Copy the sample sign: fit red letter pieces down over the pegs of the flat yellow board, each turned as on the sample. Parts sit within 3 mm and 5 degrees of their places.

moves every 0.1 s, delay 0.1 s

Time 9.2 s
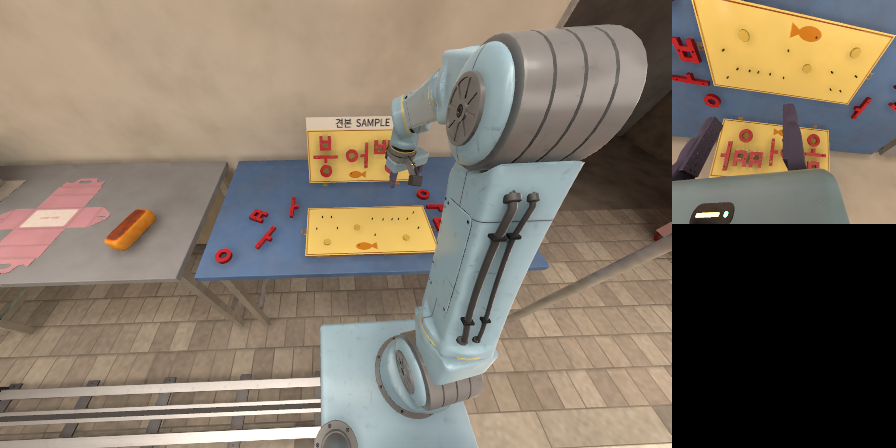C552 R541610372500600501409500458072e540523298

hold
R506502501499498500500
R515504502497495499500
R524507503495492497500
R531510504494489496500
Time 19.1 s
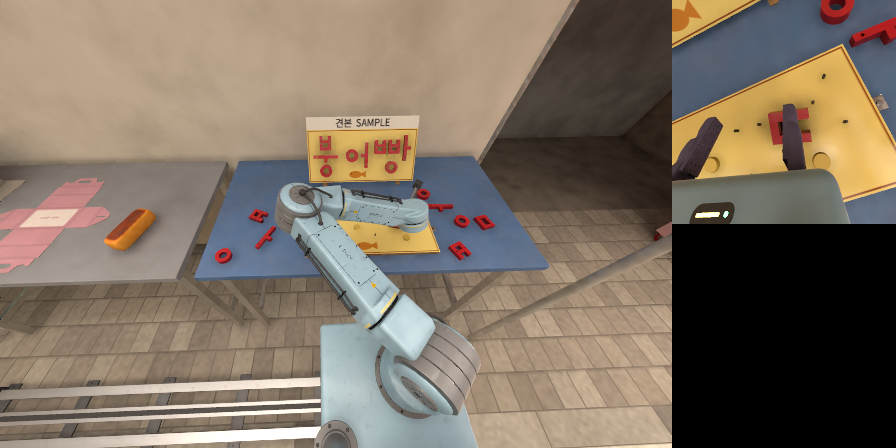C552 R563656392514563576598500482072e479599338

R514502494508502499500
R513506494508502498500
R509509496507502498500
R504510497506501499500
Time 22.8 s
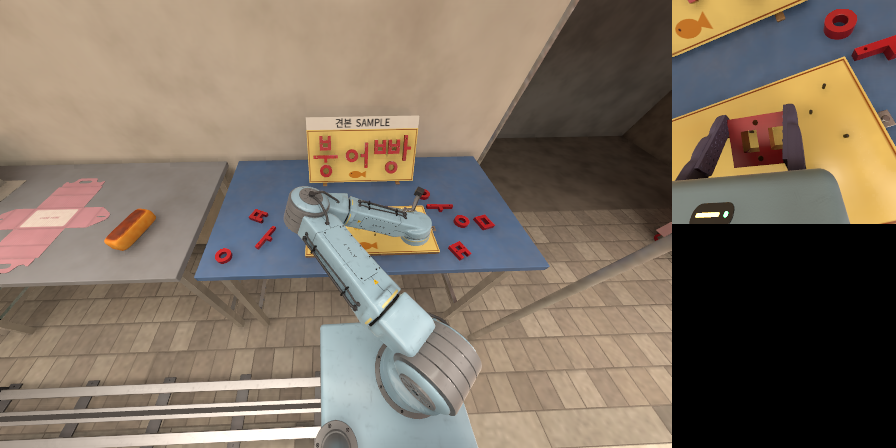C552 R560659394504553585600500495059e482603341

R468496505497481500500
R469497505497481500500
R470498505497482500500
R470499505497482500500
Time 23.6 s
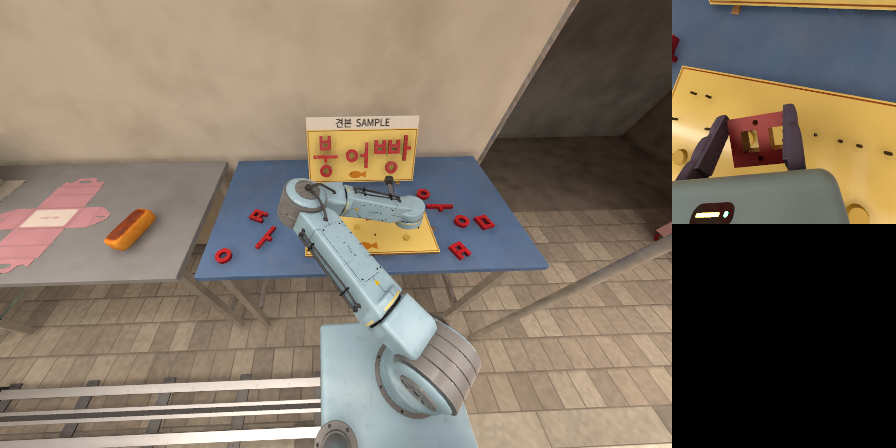C552 R534657398461561569587500549059e481596339

R472500504497482498500
R472500503497482498500
R472500504498482498500
R473500504498482498500
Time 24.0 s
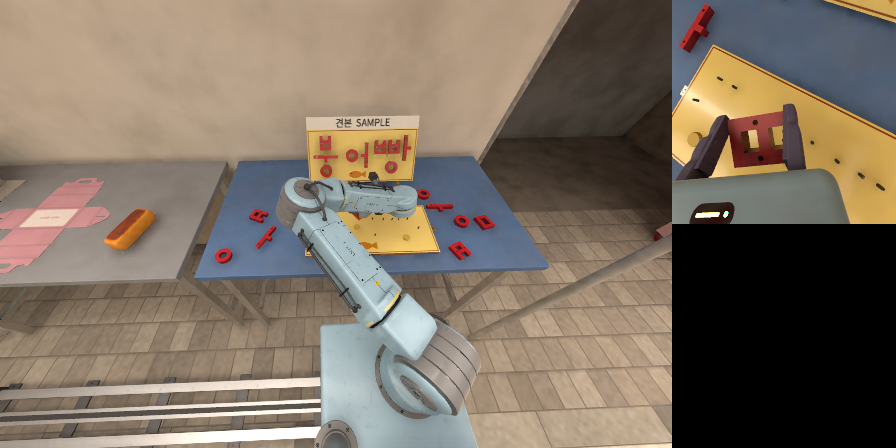C552 R521657400446564554571500571059e480595338

R472500504498482498500
R472500504498482498500e498503499
R472501504498482498500e497506499
R471502504498482497500
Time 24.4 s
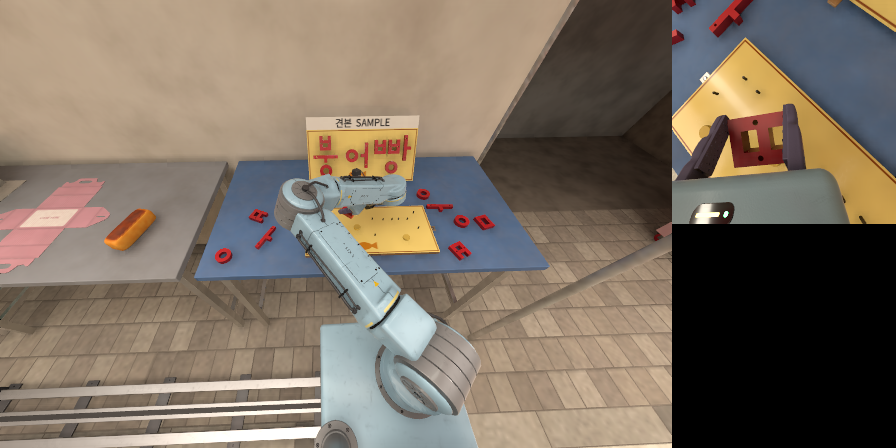C552 R509657401436568536549500587059e479596337

R471502504499482497500
R471503504499482498500
R470506504499482498500
R470508504499482497500
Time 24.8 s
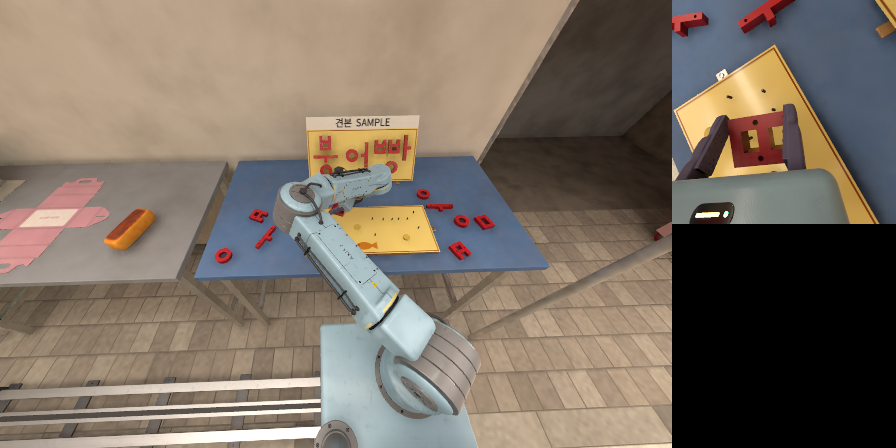C552 R496659403431571516523500597059e478598337

R471510504500483497500
R476513503500486498500
R482516502500488498500
R490515502500491498500
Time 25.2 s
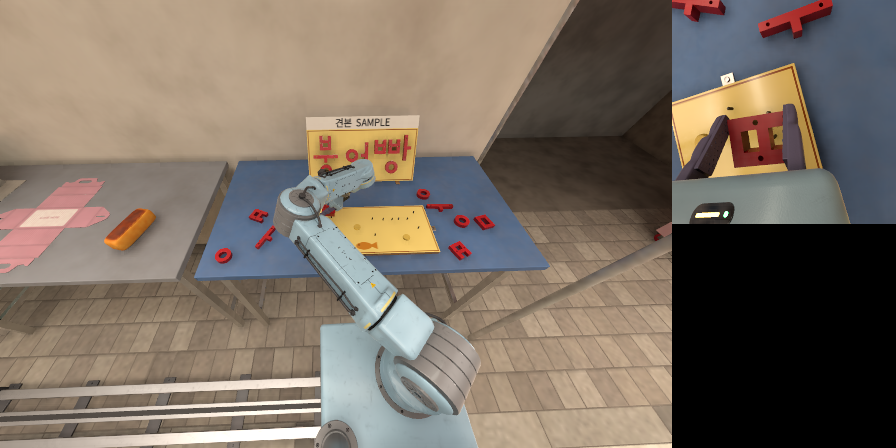C552 R485664404432574500500500600059e478604337

R496511501500494499500
R499506500
hold
hold
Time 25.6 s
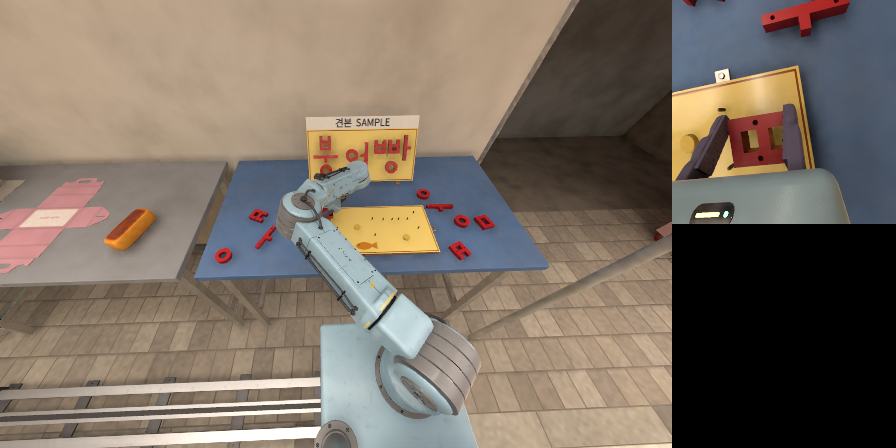C552 R484667404433574497495500600059e478606338

R500504499e499507501
R500508498499499501500
R499509498
R500507499
R500506500
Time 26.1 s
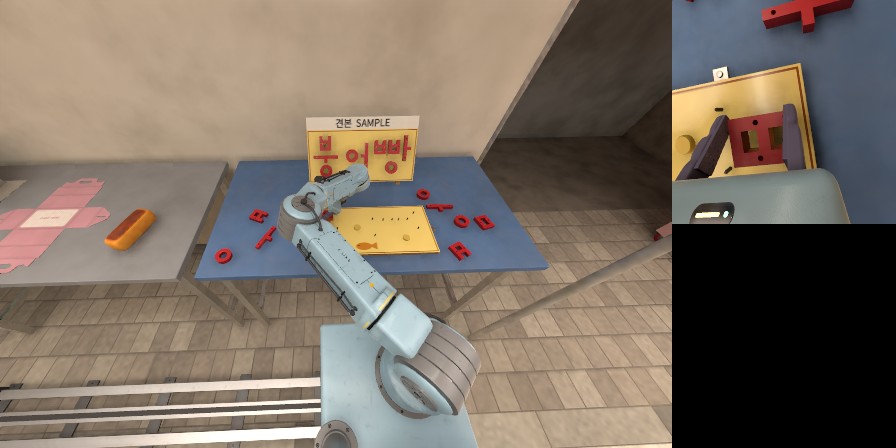C552 R483671403432574496494501600059e478609339

R500506500
R500506500
R500506500
R500505500
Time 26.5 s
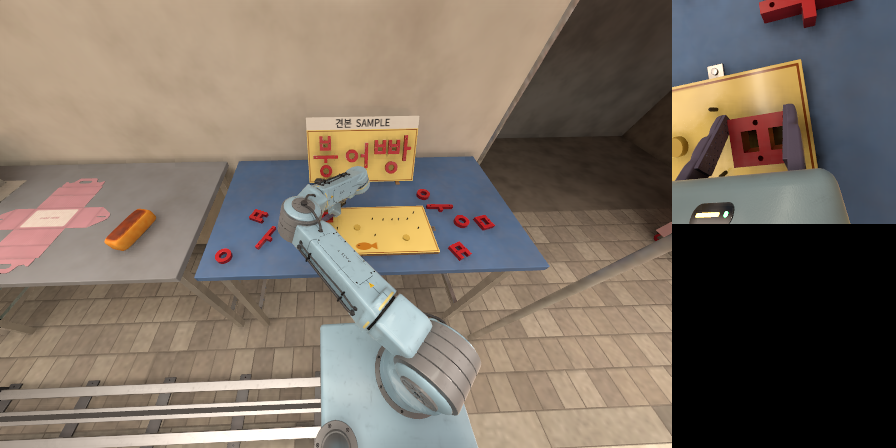C552 R484673403432574496494501600059e478611339

R500503500
hold
R500501500
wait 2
R499501500500500500510
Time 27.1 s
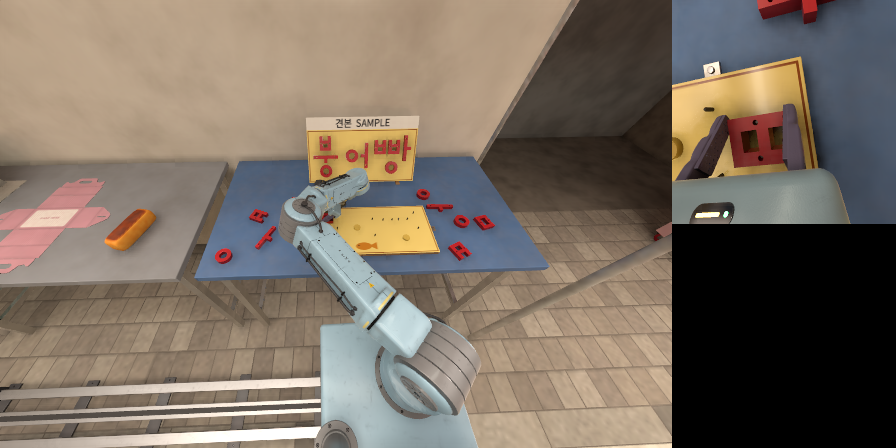C552 R484675403432573496494501600059e478612339

R499501500500500500506
hold
hold
R500499501
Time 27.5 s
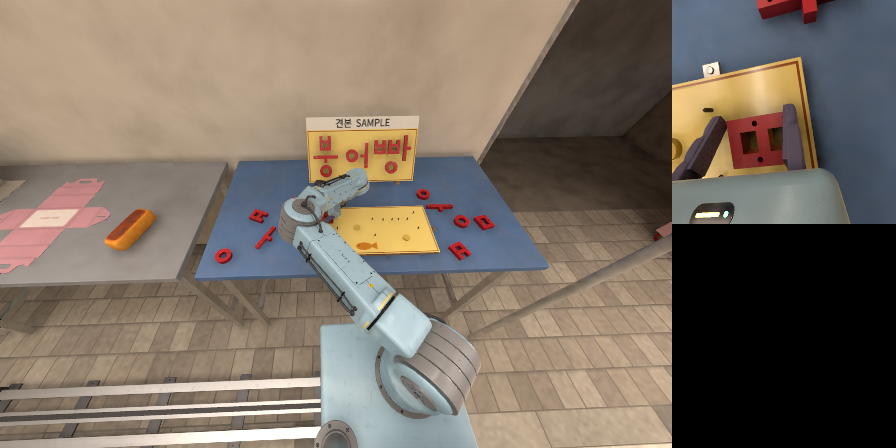C552 R483675403432573496494501600066e478612339

R500497501
R500491501
R500483501500501500500
R493475497500503500500
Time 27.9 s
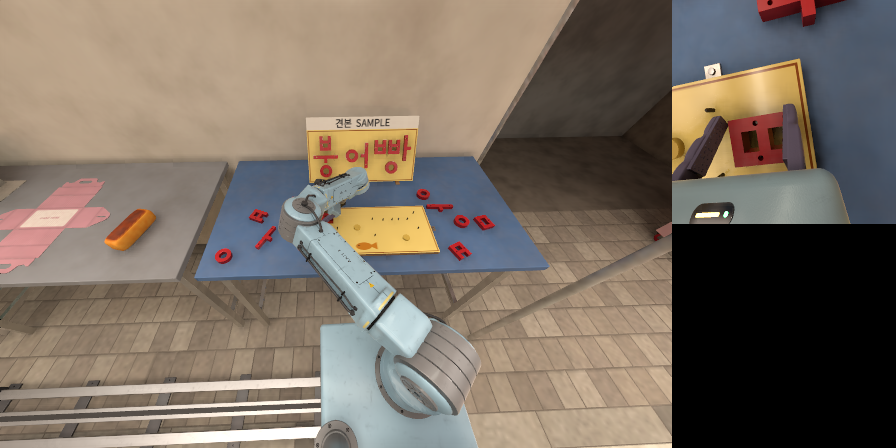C552 R483672404432573496494501600066e478609339

R482470490500505501500
R470471484500506501500
R461479480500507501500e470486463
R456488477501509502500e468493459
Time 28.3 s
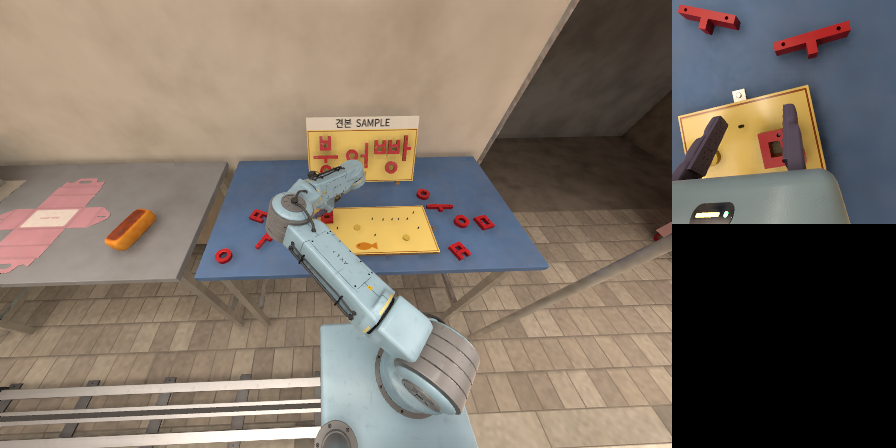C552 R474660399431573501502501600065e469600327

R453493475501509502500e469497457
R453496475500509502500e470501454
R453499475500509502500
R454499476501510502500
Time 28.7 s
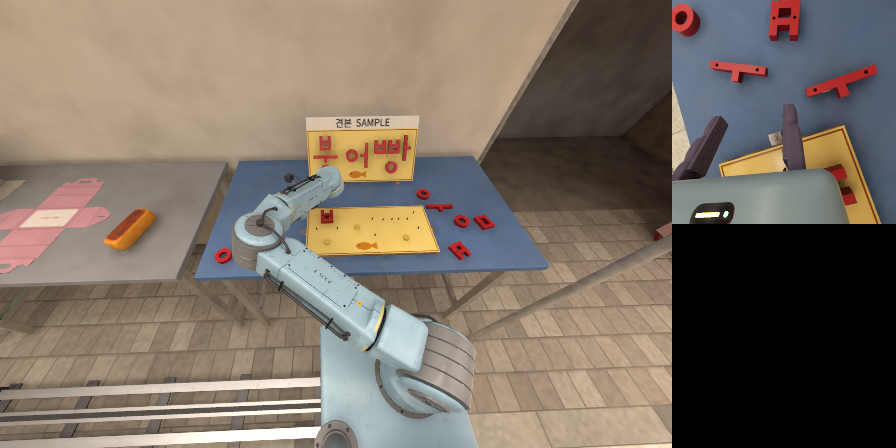C552 R454657388430571511516501599066e456600307

R454499476501510502500
R454500475501509502500
R453501475501509502500e484512452
R454501475501509502500e486517451
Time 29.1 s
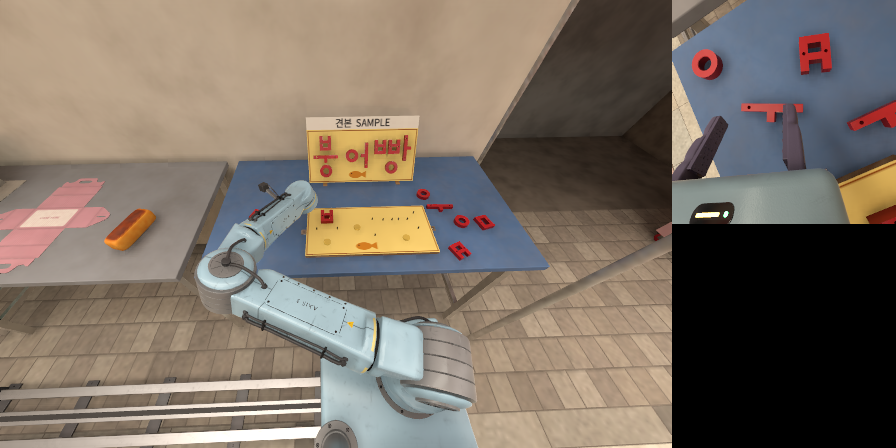C552 R433657377431569522530500595066e448603286

R453501475501509502500
R454504476501509501500
R455508477501508501500
R461512479501507501500
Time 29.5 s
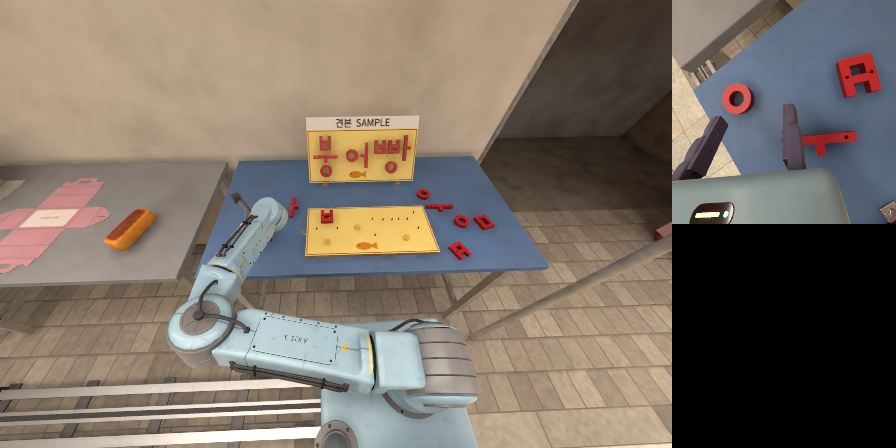C552 R413658366433567532543500590066e445610267

R470516484501506501500e498523477
R480517489501504501500
R489517494500503501500
R496512498
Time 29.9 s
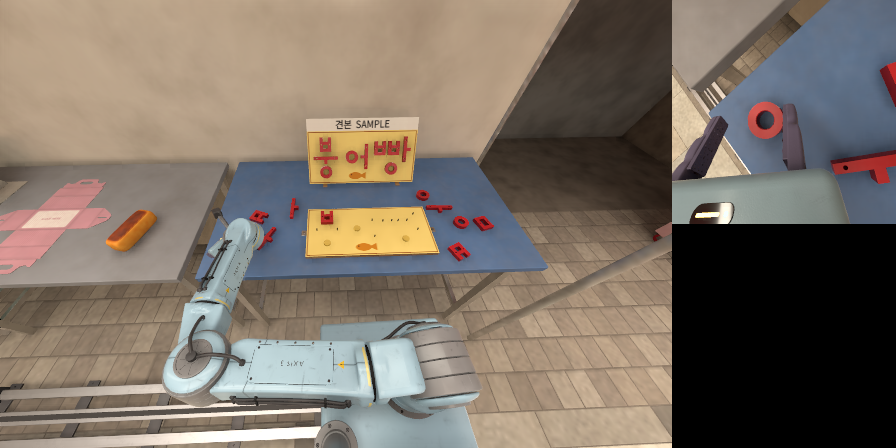C552 R402667359435566538550500586066e444620260

hold
R500501500
hold
hold
R501509499
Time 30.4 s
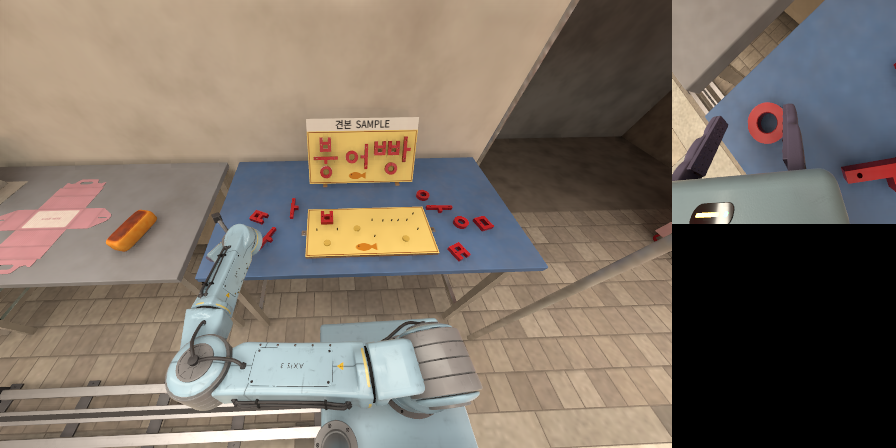C552 R401669359435566538551500586066e444621260

R502517499
R501519500
R500517500
R500513499e500514499
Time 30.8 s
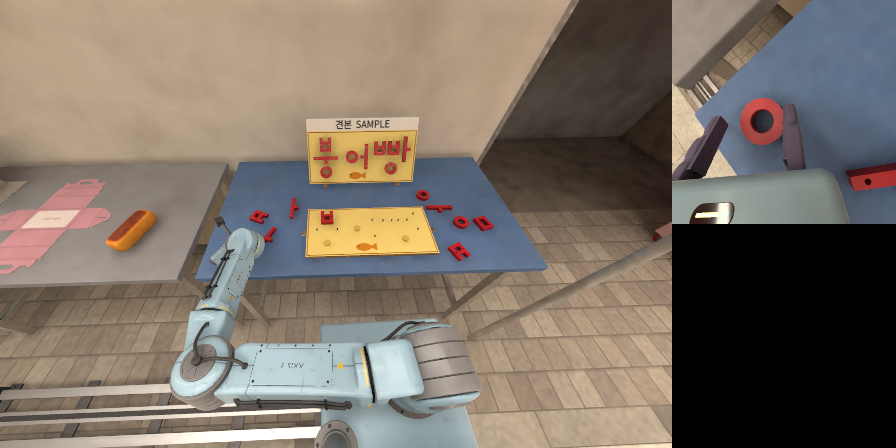C552 R401676359435566538551500586065e444625260

R500510499e501512497
R499506499e500505500
R499502499
hold
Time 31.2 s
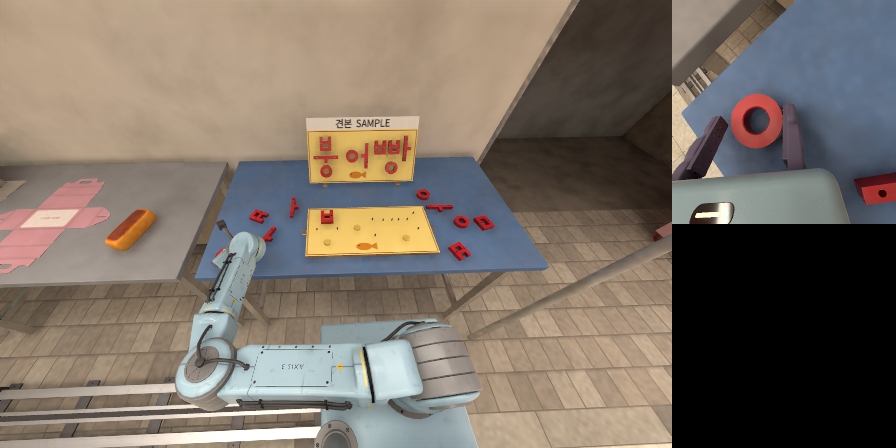C552 R401677358435566538551501586066e444626260

hold
R500500500501500500460
R499501500500500500460
R500500500500500500460
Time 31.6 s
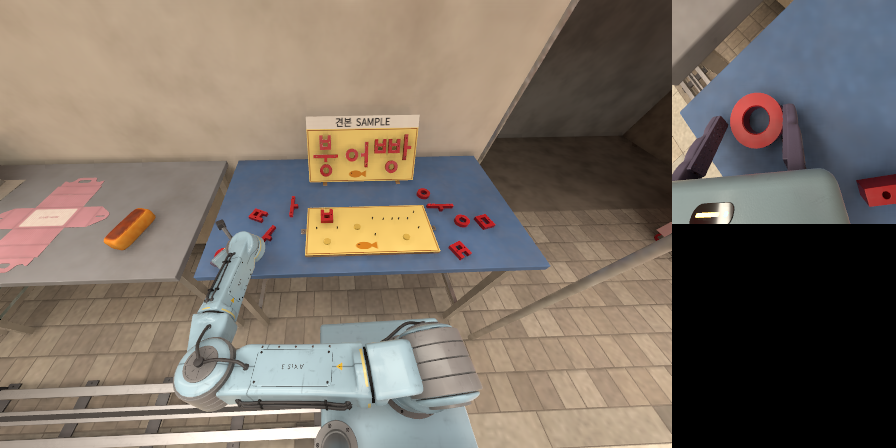C552 R401677358435566539551500586063e445626259

R500500500500500500460
R500500499500500500490
R500500500500500500490
R500500500500500500490
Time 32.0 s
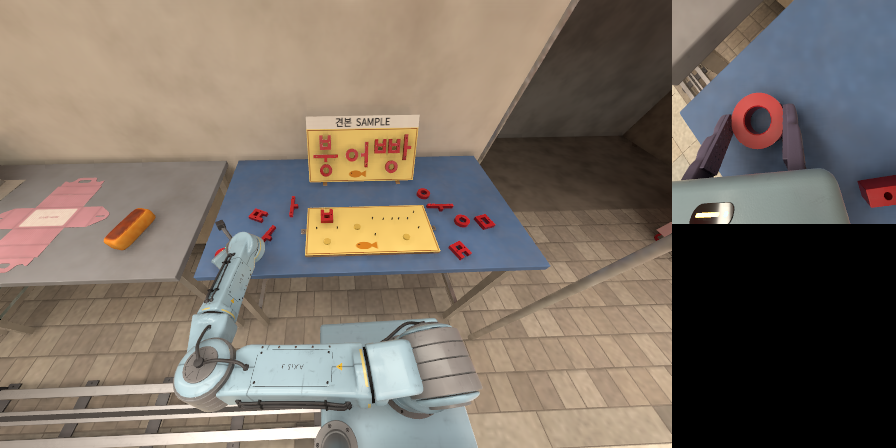C552 R401677358435566539551500586055e444626259

hold
R500500500
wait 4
R500493500
R501484500
R504474500500502500500
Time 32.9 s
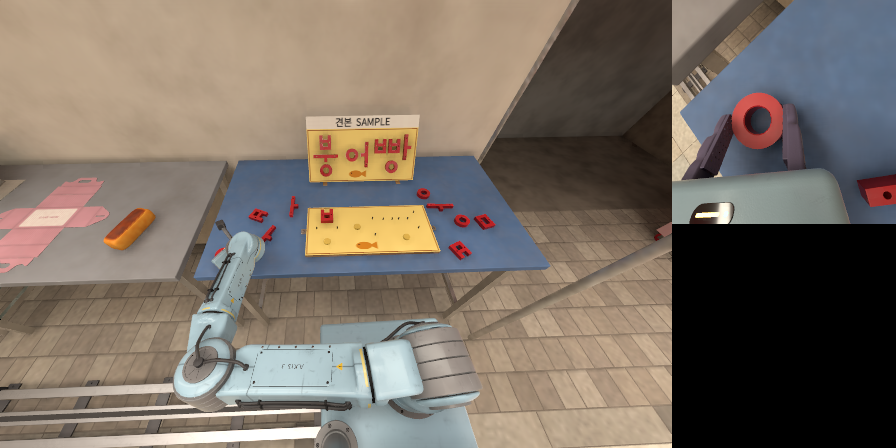C552 R401675358435566539551500586054e444624259

R510468501500504500500
R523467503500505500500e500477494
R536470505500506500500e501479495
R545478505500507500500e501481497
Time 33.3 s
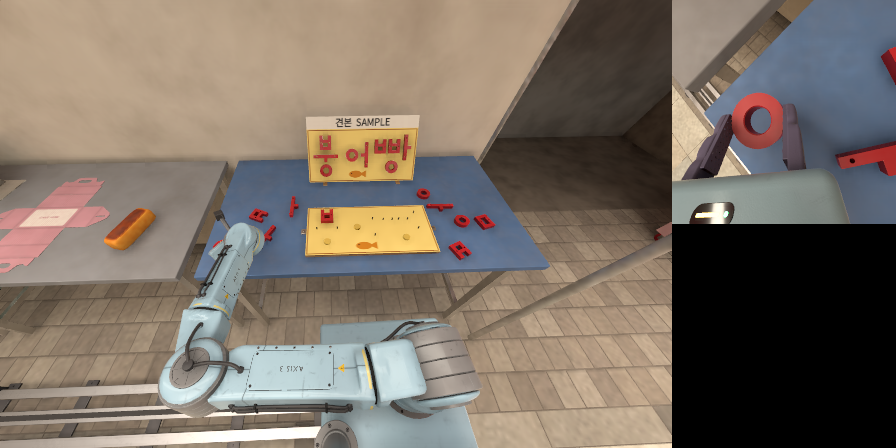C552 R408664359437565542556500583054e444615257

R549487506500508500500e501486500
R551492507500508500500e500490503
R552498507499509500500e500492506
R552499506500509500500e500495508
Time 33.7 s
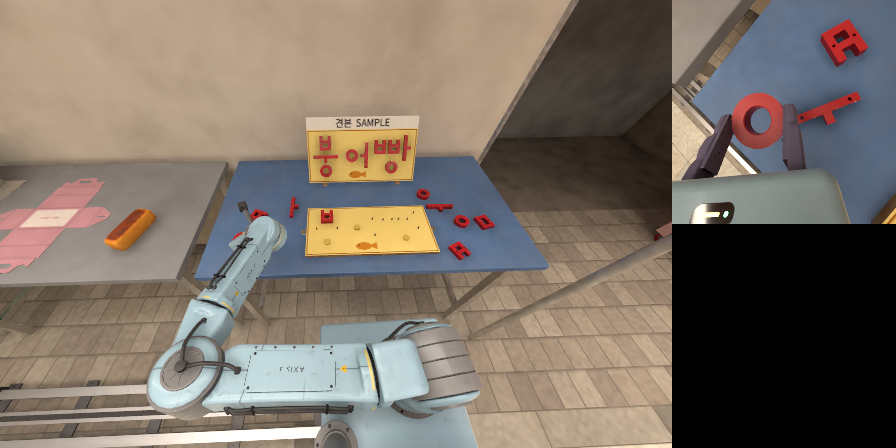C552 R430657362443565549565500576054e445610258

R553500506500508500500e500496513
R553501507500508499500e500496517
R552501507500509499500e501494519
R552500506500509500500e501496522
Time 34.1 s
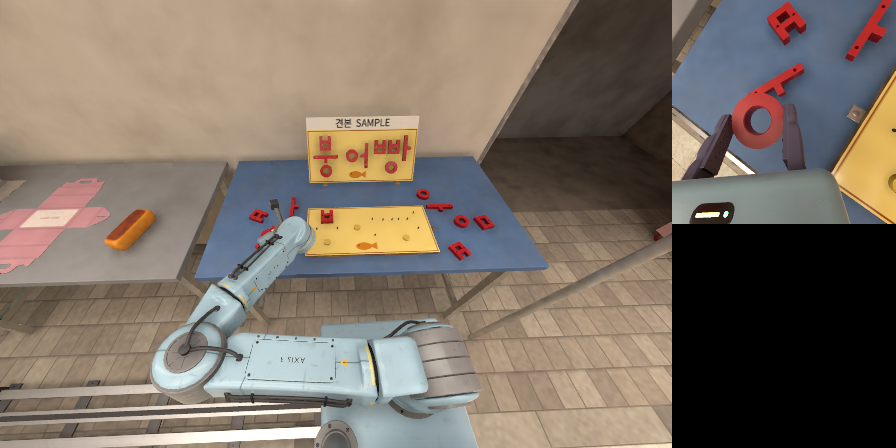C552 R453657365450565556574500567054e445607265

R552501506499508500500e501496526
R551503507500508500500e503496531
R551505506500508500500e504498533
R549508506500507500500e505501536
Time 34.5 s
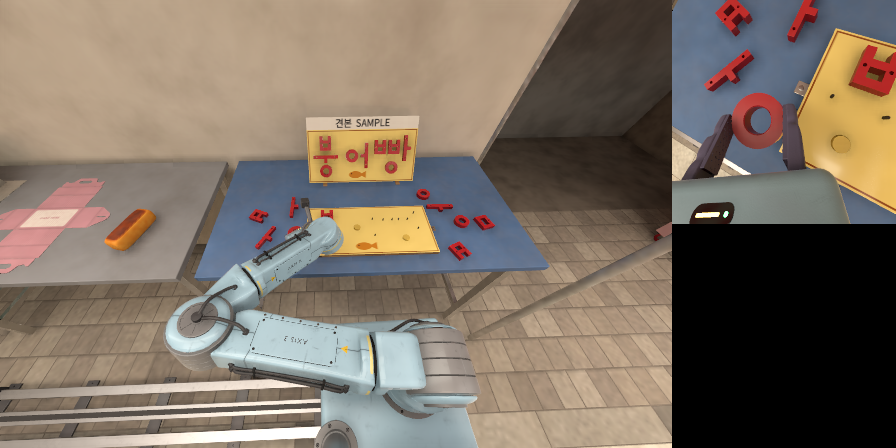C552 R476658368457565562582500557054e446606278

R546511506500507500500e508504539
R537516505500506500500e507508533
R527519503499504500500e506513526
R515518502499503499500e504513515
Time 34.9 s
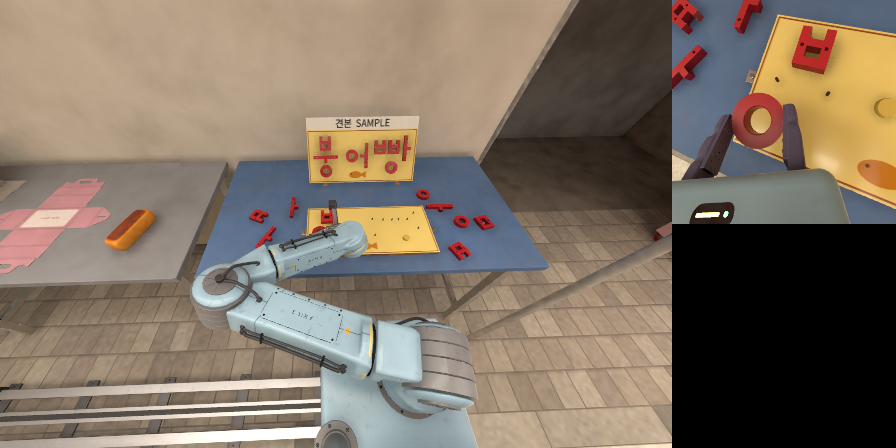C552 R494663370463565566587500549054e449609293

R507514501500502500500e500509506
R502508500
R500503500
hold
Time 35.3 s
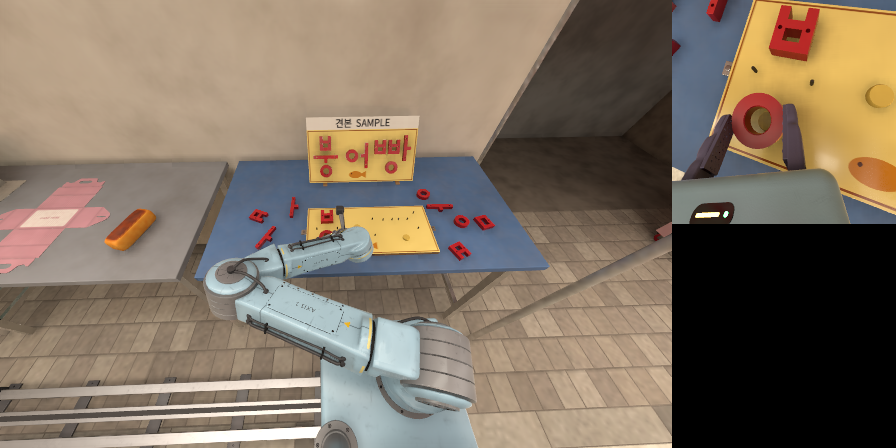C552 R497668371464566567588500547054e449612295

hold
R500503500
R500506500
R500508500
